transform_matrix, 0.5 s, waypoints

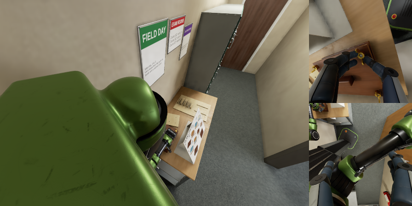R 236 -245 1627, 1 0 -100, 60 -80 1, 126, tips 0 -75 146, 12 74 147, -12 74 147. L 311 365 881, 27 4 -96, -96 -6 -27, 12, tips 0 15 145, 12 -14 147, -12 -14 146. Base. Head 66 46. Camera 67 73 1827, 28 64 -72, 91 -41 0
right matrix: 0.802 0.597 0.010 0.236 0.597 -0.802 -0.002 -0.245 0.007 0.008 -1.000 1.627; gripper: 0.126; thumb: 0.000 -0.075 0.146; index: 0.012 0.074 0.147; middle: -0.012 0.074 0.147
left matrix: 0.073 -0.961 0.268 0.311 -0.997 -0.065 0.042 0.365 -0.023 -0.270 -0.963 0.881; gripper: 0.012; thumb: 0.000 0.015 0.145; index: 0.012 -0.014 0.147; middle: -0.012 -0.014 0.146
base: 0.000 0.000 0.000
head: 1.152 0.801

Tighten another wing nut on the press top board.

right matrix: 0.802 0.597 0.010 0.236 0.597 -0.802 -0.003 -0.246 0.007 0.008 -1.000 1.627
left matrix: -0.231 -0.937 0.262 0.313 -0.970 0.241 0.005 0.365 -0.068 -0.253 -0.965 0.881; gripper: 0.009; thumb: 0.000 0.014 0.145; index: 0.012 -0.009 0.145
